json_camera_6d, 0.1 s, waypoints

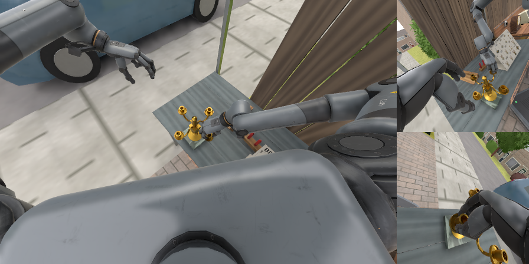R 56 18 678, -2 38 92, -100 6 -5, 20, tips 17 28 123, 25 65 124, 6 64 125, -13 42 57. L -223 -217 520, 24 58 78, -96 25 10, 67, tips 17 -5 124, 27 -88 125, 6 -88 125, -13 -41 67. Base. Head -11 66. Camera 834, 0 -41 -91
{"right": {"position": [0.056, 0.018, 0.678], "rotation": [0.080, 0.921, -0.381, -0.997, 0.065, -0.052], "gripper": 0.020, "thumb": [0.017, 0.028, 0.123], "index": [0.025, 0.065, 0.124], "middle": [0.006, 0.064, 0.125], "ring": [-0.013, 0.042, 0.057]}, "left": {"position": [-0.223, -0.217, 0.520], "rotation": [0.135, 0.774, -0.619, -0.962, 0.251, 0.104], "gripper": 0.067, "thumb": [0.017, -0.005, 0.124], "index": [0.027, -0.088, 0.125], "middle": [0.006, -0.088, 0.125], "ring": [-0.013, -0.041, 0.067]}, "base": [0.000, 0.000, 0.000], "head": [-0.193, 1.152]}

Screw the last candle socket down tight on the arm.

{"right": {"position": [0.057, 0.019, 0.678], "rotation": [-0.098, 0.919, -0.383, -0.995, -0.103, 0.009], "gripper": 0.005, "thumb": [0.018, 0.036, 0.121], "index": [0.025, 0.061, 0.123], "middle": [0.006, 0.059, 0.123], "ring": [-0.013, 0.041, 0.058]}, "left": {"position": [-0.222, -0.217, 0.521], "rotation": [0.132, 0.774, -0.619, -0.965, 0.243, 0.097], "gripper": 0.067, "thumb": [0.017, -0.005, 0.124], "index": [0.027, -0.088, 0.125], "middle": [0.006, -0.088, 0.125], "ring": [-0.013, -0.041, 0.066]}, "base": [0.000, 0.000, 0.000], "head": [-0.193, 1.152]}
